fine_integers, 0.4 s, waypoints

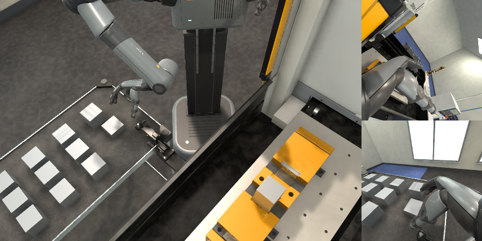R 421 -334 1066, 50 -42 -76, -64 -76 0, 84, tips 17 -4 124, 28 97 125, 6 97 125, -13 41 67. L 335 65 1457, 85 -53 6, -53 -82 21, 96, tips 17 13 122, 29 -106 123, 6 -107 125, -18 -107 121. Camera 1063 -92 1987, -53 -3 -85, 2 100 -5
42111,-33386,106612,25735,-9383,9516,8405,1661,-355,12379,2817,9695,12465,560,9705,12482,-1313,4052,6680,33478,6544,145679,18208,-3136,18116,9600,1683,1262,12196,2906,-10595,12350,560,-10687,12460,-1799,-10704,12098

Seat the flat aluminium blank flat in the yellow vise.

40657,-36176,103385,25216,-10209,9195,8399,1634,-373,12381,2772,9715,12461,560,9722,12483,-1324,4068,6636,33507,6541,145668,18215,-3122,18120,9600,1683,1261,12197,2905,-10594,12350,560,-10686,12460,-1799,-10704,12098
